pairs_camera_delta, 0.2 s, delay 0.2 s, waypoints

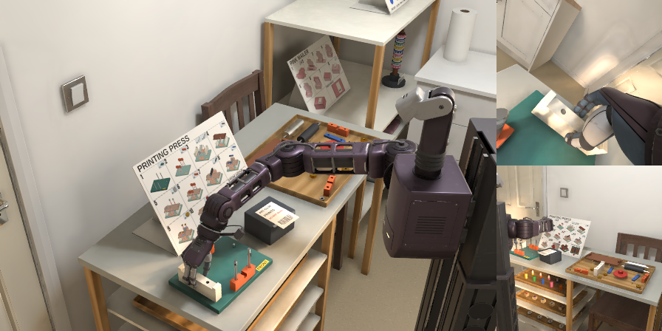R -133 304 1529, -3 84 54, -63 40 -67, 35, tips 12 16 105, 20 63 105, 6 63 105, -9 35 50, -18 34 45. Base. Camera 1153, 0 -84 -55

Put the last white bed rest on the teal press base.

position x=+9 y=-29 z=-1 rotation rx=+0.1 ry=-0.3 rz=-0.3 grip=+1 thumb thumb_x=+0 thumb_y=+0 thumb_z=+0 index index_x=+0 index_y=+0 index_z=+0 middle middle_x=+0 middle_y=+0 middle_z=+0 ring ring_x=+0 ring_y=-1 ring_z=+4 little little_x=+0 little_y=-1 little_z=+4 | base forward=+0 left=+0 turn_left=+0.0
